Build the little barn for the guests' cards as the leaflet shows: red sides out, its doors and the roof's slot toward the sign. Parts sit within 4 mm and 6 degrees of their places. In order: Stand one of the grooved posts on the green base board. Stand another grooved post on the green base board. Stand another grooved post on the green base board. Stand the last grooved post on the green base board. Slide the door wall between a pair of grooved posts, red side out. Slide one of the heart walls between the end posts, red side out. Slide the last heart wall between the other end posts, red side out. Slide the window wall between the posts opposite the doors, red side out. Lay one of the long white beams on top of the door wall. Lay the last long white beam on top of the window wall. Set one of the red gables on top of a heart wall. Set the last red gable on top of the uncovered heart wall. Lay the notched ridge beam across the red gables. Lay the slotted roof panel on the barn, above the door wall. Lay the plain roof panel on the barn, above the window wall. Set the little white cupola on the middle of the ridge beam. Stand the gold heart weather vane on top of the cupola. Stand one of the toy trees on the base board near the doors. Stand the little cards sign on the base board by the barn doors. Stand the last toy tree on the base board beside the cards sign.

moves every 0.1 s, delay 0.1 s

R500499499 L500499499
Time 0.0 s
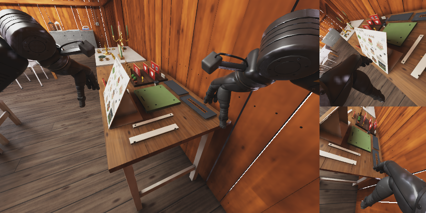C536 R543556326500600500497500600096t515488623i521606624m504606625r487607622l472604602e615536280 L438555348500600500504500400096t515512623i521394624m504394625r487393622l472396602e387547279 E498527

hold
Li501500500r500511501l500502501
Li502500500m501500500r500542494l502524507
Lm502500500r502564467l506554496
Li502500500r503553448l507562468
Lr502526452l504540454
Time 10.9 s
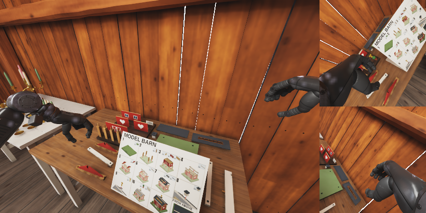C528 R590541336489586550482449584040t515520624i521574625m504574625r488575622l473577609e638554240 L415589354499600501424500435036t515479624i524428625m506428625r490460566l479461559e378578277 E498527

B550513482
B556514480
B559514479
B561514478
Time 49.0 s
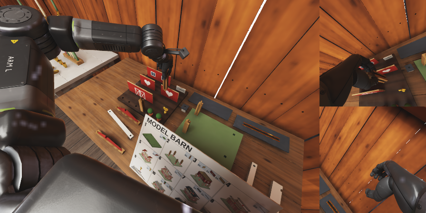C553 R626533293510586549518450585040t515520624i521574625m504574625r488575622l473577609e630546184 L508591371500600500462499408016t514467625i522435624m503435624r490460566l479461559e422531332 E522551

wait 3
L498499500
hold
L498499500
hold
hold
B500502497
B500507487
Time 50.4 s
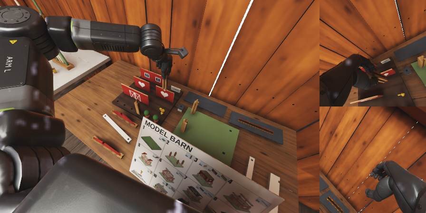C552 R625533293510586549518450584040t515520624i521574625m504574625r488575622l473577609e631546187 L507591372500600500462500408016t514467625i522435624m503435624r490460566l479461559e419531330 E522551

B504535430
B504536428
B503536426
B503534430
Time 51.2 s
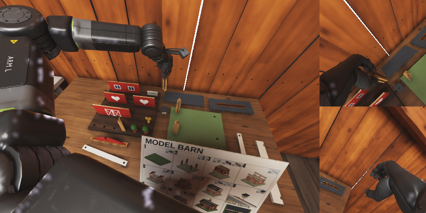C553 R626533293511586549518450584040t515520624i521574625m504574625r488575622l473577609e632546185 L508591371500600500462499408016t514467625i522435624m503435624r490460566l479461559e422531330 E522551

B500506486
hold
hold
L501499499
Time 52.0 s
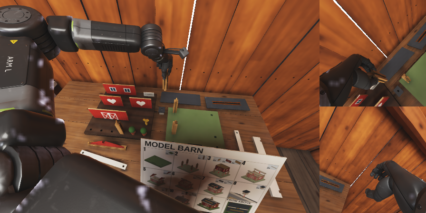C553 R626533293510586549518450585040t515520624i521574625m504574625r488575622l473577609e630546184 L508591371500600500462499408016t514467625i522435624m503435624r490460566l479461559e422531332 E522551

hold
L507498498500504500500
L515496496500508500500
L528495493500515500500
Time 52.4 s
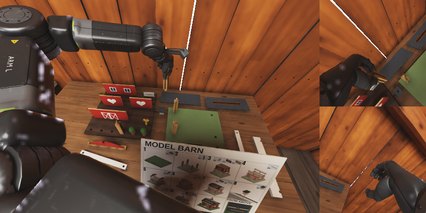C553 R626533293510586549518450584040t515520624i521574625m504574625r488575622l473577609e630546184 L511590371499600500457499410016t514467625i522435624m503435624r490460566l479461559e423531333 E522551

L539496490500522500500
L547502488500526500500e530501509
L550508487499528500500e534506510
L551515487499528500500e537511510
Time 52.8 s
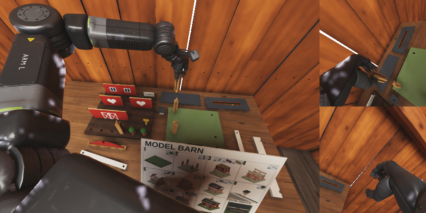C553 R626533293510587549518450585040t515520624i521574625m504574625r488575622l473577609e630546184 L526590367499600500434499425016t514467625i522435624m503435624r490460566l479461559e431531335 E522551

L550521487500528499500e538515509
L549526487500527499500
L548527488500527499500
L548527487500527499500
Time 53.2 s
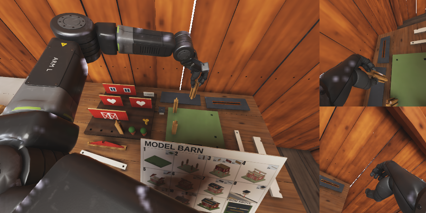C553 R626533293510587549518450585040t515520624i521574625m504574625r488575622l473577609e630546184 L546599362498600499410498456016t514467625i522435624m503435624r490460566l479461559e446536339 E522551

L548528487500527499500
L548528487500527499500
L546527488501526500500
L538526489501522500500
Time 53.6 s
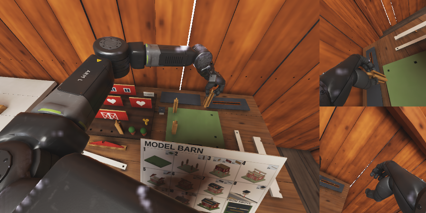C553 R626533293510587549518450585040t515520624i521574625m504574625r488575622l473577609e629546184 L566611356498600499400498491016t514467625i522435624m503435624r490460566l479461559e465550339 E522551

L530524492501518499500
L517519495501511499500
L507513498501506499500e515507493
L501506499e507501497
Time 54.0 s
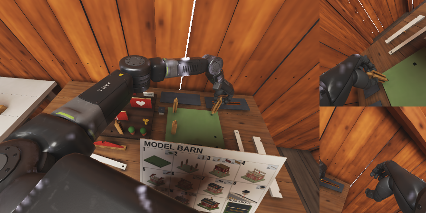C553 R625533293510587549519450585040t515520624i521574625m504574625r488575622l473577609e629546185 L576620354498600500401498513016t514467625i522435624m503435624r490460566l479461559e481561333 E522551

hold
hold
hold
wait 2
L498498500
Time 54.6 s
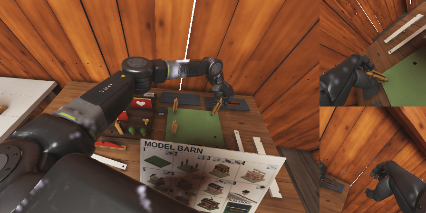C553 R626533293510587549518450585040t515520624i521574625m504574625r488575622l473577609e629546184 L577622354498600500401498514016t514467625i522435624m503435624r490460566l479461559e482562333 E522551

L498497500
hold
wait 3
L499501499500499500500
L499503499500498500500
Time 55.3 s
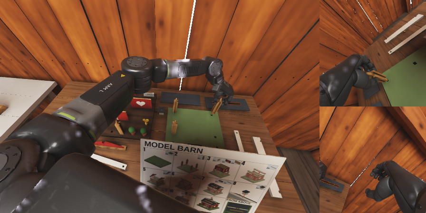C553 R626533293510587549518450585040t515520624i521574625m504574625r488575622l473577609e629546184 L577621354498600500401498514016t514467625i522435624m503435624r490460566l479461559e482561333 E522551

L499504499500497501500
L498504499500497501500
L499503499
L499503500
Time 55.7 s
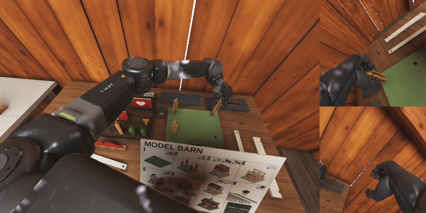C553 R626533293510587549518450585040t515520624i521574625m504574625r488575622l473577609e629546184 L577623354497600500401497511016t514467625i522435624m503435624r490460566l479461559e482562333 E522551

L499503500
L499503500
L499504500
L499504500
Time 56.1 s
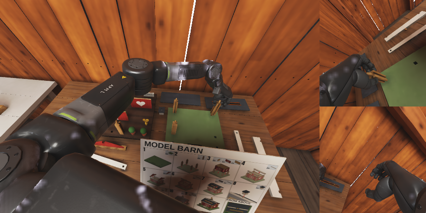C553 R626533293510587549518450585040t515520624i521574625m504574625r488575622l473577609e629546184 L577625354497600500401497510016t514467625i522435624m503435624r490460566l479461559e483563332 E522551

L499504499
L499504499
L499505499
L499505500
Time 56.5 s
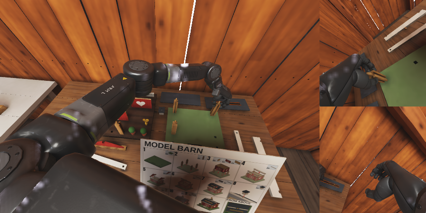C553 R626533293510587549518450585040t515520624i521574625m504574625r488575622l473577609e629546184 L577627354497600500401497510016t514467625i522435624m503435624r490460566l479461559e483564332 E522551

hold
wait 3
Lt500487497i500505499m500506498
Lt500496499i500502499m500502499
Lt500501500i500499500m500499500
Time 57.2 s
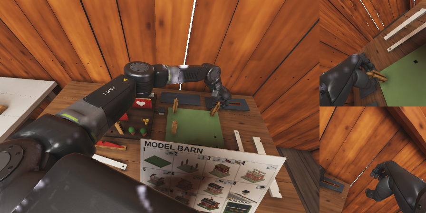C552 R626533293510587549518450585040t515520624i521574625m504574625r488575622l473577609e629546184 L577628354497600500401497510017t514467626i523435625m503435624r490460566l479461559e483565332 E522551

Li500498500
L499495499t500501499i500498500m500498500
L498489499t500502499i500497500m500498500
L498480500t500507499i500494500m500493500
L498473500t501512500i500491501m502491501
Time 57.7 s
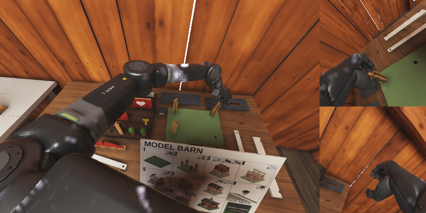C553 R626533293510587549518450585040t515520624i521574625m504574625r488575622l473577609e629546184 L577626354497600500401497510022t514470625i523432624m503433624r490460566l479461559e483564332 E522551

L497469499t501509500i501493501
L494469498500501500500i501497501m503498501e492480505
L483474496500505500500t501501499i501502500
L470480494500510500500i500503500m501503501
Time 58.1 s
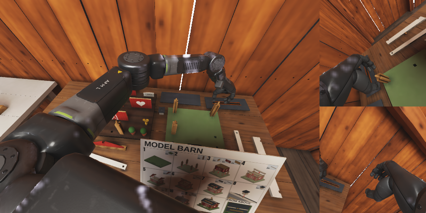C553 R626533293510587549518450585040t515520624i521574625m504574625r488575622l473577609e629546184 L576615353498600500401498511039t515479625i523425626m505425625r490460566l479461559e480558334 E522551

L455488491500516499500
L444495488500520499500m500502500
L438499486499522500500e448504508
L437500485499522500500e450503505
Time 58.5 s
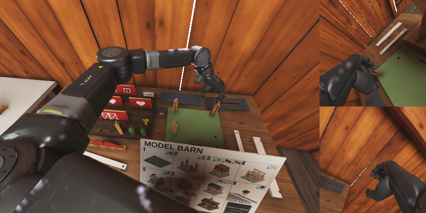C553 R625533293510586549518450585040t515520624i521574625m504574625r488575622l473577609e629546184 L558611350499600502406498533036t515479624i523427625m506428625r490460566l479461559e465556339 E522551

L438500485499522500500e451504501
L438500485499522500500e453505498
L437500486499523500500e456504496
L437501486499523500500e458504494
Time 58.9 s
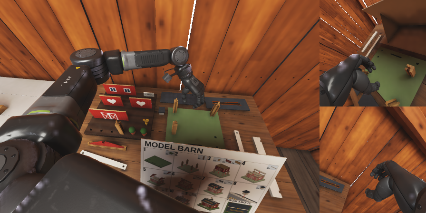C553 R626533293510586549518450584040t515520624i521574625m504574625r488575622l473577609e629546184 L534611344499600502419499559036t515479624i523428625m506428625r490460566l479461559e445558340 E522551

L437501486500523501500e457503491
L437500486500522501500e458501489
L437500486499522501500e461498488
L437501486498523500500
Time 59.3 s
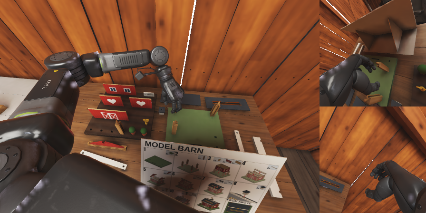C553 R626533293510586549518450584040t515520624i521574625m504574625r488575622l473577609e630546184 L509611338500600502441498581036t515479624i523428625m506428625r490460566l479461559e427559336 E522551

L436501486499523500500
L437501487499522500500
L437500487499522501500
L437501486499523501500e466494479
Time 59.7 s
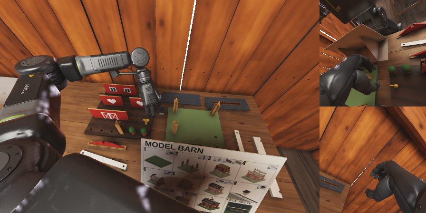C553 R626533293510586549518450584040t515520624i521574625m504574625r488575622l473577609e630546184 L485611333501600502468499595036t515479624i523428625m506428625r490460566l479461559e412558330 E522551

L438501486499523501500
L440501487499522501500
L446504489499519501500
L456507491499516501500
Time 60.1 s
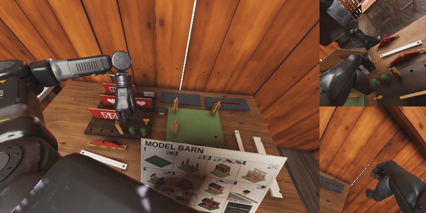C553 R626533293510586549518450584040t515520624i521574625m504574625r488575622l473577609e630546184 L461611328501600501498499600036t515479624i523428625m506428625r490460566l479461559e398556320 E522551

L471509494500511501500
L485508498
L495505500
hold
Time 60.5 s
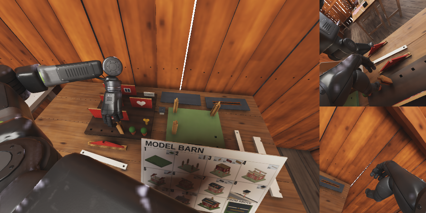C552 R626533293510586549518450584040t515520624i521574625m504574625r488575622l473577609e630546184 L450615325500600501510499599036t515479624i523428625m506428625r490460566l479461559e391556314 E522551

hold
L500500500499501500500
hold
L500500500500500500500
L501501501
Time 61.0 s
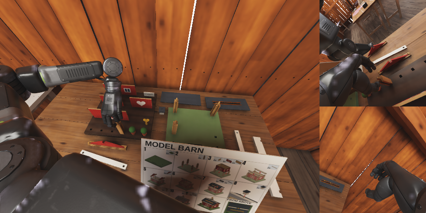C553 R626533293510586549518450584040t515520624i521574625m504574625r488575622l473577609e630546184 L450615325500600500511500599036t515479624i523428625m506428625r490460566l479461559e391556314 E522551

L501504502
L501509503
L501515503
L501520502
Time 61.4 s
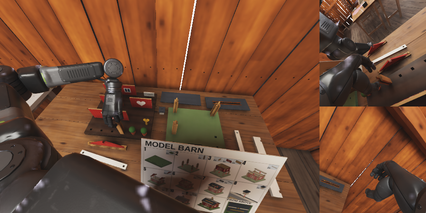C552 R626533293510586549518450584040t515520624i521574625m504574625r488575622l473577609e630546184 L451617326500600501511499599036t515479624i523428625m506428625r490460566l479461559e392557315 E522551

L500523501
L500521501
L500517501
L500510500
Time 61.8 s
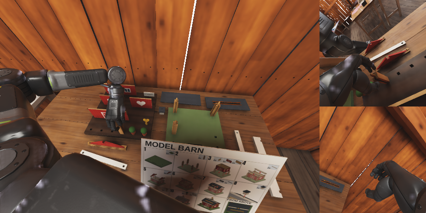C553 R626533293510586549518450584040t515520624i521574625m504574625r488575622l473577609e630546184 L451625326500600500511500599036t515479624i523428625m506428625r490460566l479461559e393559315 E522551

L500504500
L500501500
hold
hold
hold
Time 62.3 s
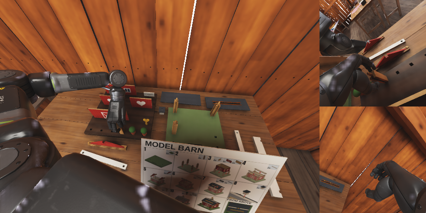C553 R626533293510586549518450584040t515520624i521574625m504574625r488575622l473577609e630546184 L451628326500600500511499599036t515479624i523428625m506428625r490460566l479461559e393560316 E522551

hold
L500500501
L501500501
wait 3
Lt500491501i499504501m498504501
Lt500490500i499508498m498508497
Lt500489500i499508498m498508497
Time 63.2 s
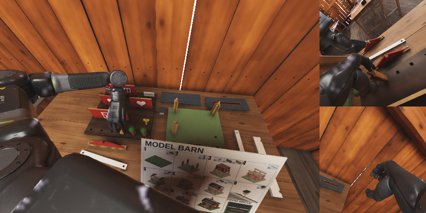C553 R626533293510586549518450584040t515520624i521574625m504574625r488575622l473577609e630546184 L451628326500600500511499599035t515478624i523428626m506428625r490460566l479461559e394560316 E522551

Lt501488499i499508498m500508497
Lt502488499i499506499m500507498
Lt502485497i499506499m500507498
Lt501484496i500507498m500507497
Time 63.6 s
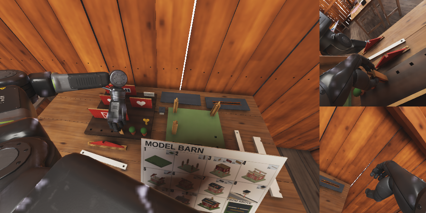C553 R626533293510586549518450584040t515520624i521574625m504574625r488575622l473577609e630546184 L451628326500600501511499599017t516468625i522436624m504436623r490460566l479461559e394560316 E522551

Lt499484496
Lt498483495
hold
hold
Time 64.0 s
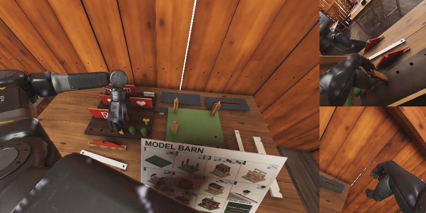C553 R626533293510586549518450584040t515520624i521574625m504574625r488575622l473577609e630546184 L451628326500600501511499599016t515467625i523436624m503436623r490460566l479461559e394560316 E522551

L500496500
L500491500e499494500
L500482501
L500475501
